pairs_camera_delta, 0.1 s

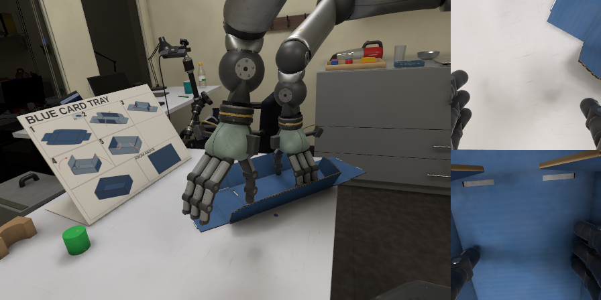R 178 76 752, 9 92 37, 42 30 -86, 100, tips 0 -60 145, 23 58 146, 0 58 146, -23 58 146. L 1 96 504, -11 98 18, 71 -5 71, 120, tips 0 69 145, 23 -68 146, 0 -69 147, -23 -69 146. Base. Camera 1127, -9 -92 -37

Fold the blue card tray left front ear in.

R: position x=+1 y=+10 z=+4 rotation rx=-0.2 ry=+0.1 rz=-0.3 grip=+1 thumb thumb_x=+0 thumb_y=+0 thumb_z=+0 index index_x=+0 index_y=+0 index_z=+0 middle middle_x=+0 middle_y=+0 middle_z=+0 ring ring_x=+0 ring_y=+0 ring_z=+0 | L: position x=-1 y=+2 z=+2 rotation rx=+0.0 ry=+0.0 rz=-0.1 grip=+1 thumb thumb_x=+0 thumb_y=+0 thumb_z=+0 index index_x=+0 index_y=+0 index_z=+0 middle middle_x=+0 middle_y=+0 middle_z=+0 ring ring_x=+0 ring_y=+0 ring_z=+0 | base forward=+0 left=+0 turn_left=+0.0
